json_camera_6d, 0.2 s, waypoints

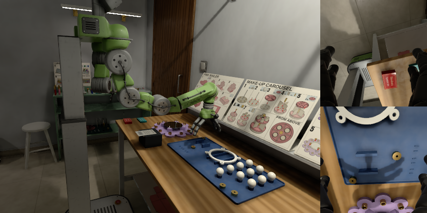R 268 153 1181, -5 97 26, -91 7 -42, 126, tips 19 -88 137, 18 88 138, -18 88 138, -18 -88 138. L -352 -63 1737, -4 97 25, 99 1 12, 126, tips 18 74 147, 18 -74 147, -18 -74 147, -18 74 147. Base. Camera 539, 4 -97 -25
{"right": {"position": [0.268, 0.153, 1.181], "rotation": [0.422, 0.251, -0.871, -0.906, 0.068, -0.419], "gripper": 0.126, "thumb": [0.019, -0.088, 0.137], "index": [0.018, 0.088, 0.138], "middle": [-0.018, 0.088, 0.138], "ring": [-0.018, -0.088, 0.138]}, "left": {"position": [-0.352, -0.063, 1.737], "rotation": [-0.113, -0.255, 0.960, 0.993, 0.011, 0.120], "gripper": 0.126, "thumb": [0.018, 0.074, 0.147], "index": [0.018, -0.074, 0.147], "middle": [-0.018, -0.074, 0.147], "ring": [-0.018, 0.074, 0.147]}, "base": [0.000, 0.000, 0.000]}

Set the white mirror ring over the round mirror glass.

{"right": {"position": [0.297, 0.167, 1.134], "rotation": [0.430, 0.242, -0.870, -0.902, 0.073, -0.426], "gripper": 0.126, "thumb": [0.019, -0.088, 0.137], "index": [0.018, 0.089, 0.137], "middle": [-0.018, 0.089, 0.137], "ring": [-0.018, -0.089, 0.137]}, "left": {"position": [-0.352, -0.063, 1.737], "rotation": [-0.113, -0.256, 0.960, 0.993, 0.010, 0.119], "gripper": 0.126, "thumb": [0.018, 0.074, 0.147], "index": [0.018, -0.074, 0.147], "middle": [-0.018, -0.074, 0.147], "ring": [-0.018, 0.074, 0.147]}, "base": [0.000, 0.000, 0.000]}
